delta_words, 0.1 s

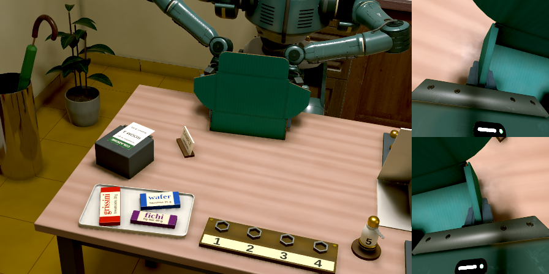R 64 954 1529, -6 91 -42, -99 1 17, 10. L 282 955 1495, -6 91 -41, -99 0 15, 10. Base. Camera 977, 2 56 83, 100 -4 0

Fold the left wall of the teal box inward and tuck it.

R down 14 tipnear 2 close 1 L down 18 near 1 tipnear 2 close 2 B500500500
